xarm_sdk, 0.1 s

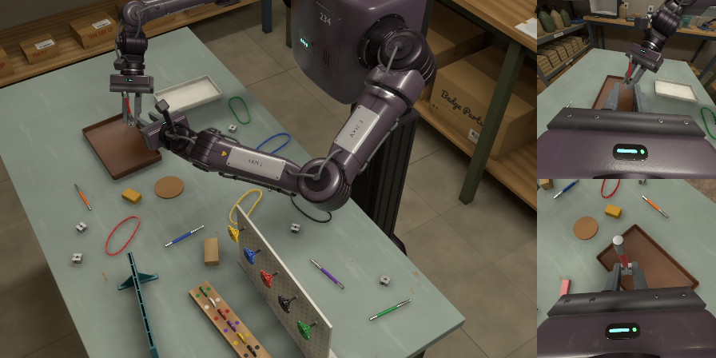R 501 -354 98, 38 52 -77, 80 -60 0, 19. L 496 -227 188, 12 -96 -27, -99 -13 0, 23. Base. Camera 834 919 1191, -36 -58 -73, -85 53 -1
right.set_servo_cartesian([501.4, -354.3, 98.2, -180.0, -40.0, 53.3])
right.set_gripper_position(151)
left.set_servo_cartesian([496.3, -227.1, 188.3, -179.6, -74.4, -83.1])
left.set_gripper_position(181)
base.move(0.0, 0.0, 0.0)

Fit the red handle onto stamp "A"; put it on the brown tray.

right.set_servo_cartesian([501.0, -353.2, 99.1, -180.1, -40.0, 53.4])
right.set_gripper_position(3)
left.set_servo_cartesian([495.9, -225.7, 188.7, -179.6, -74.4, -83.1])
base.move(23.2, -31.0, -0.1)
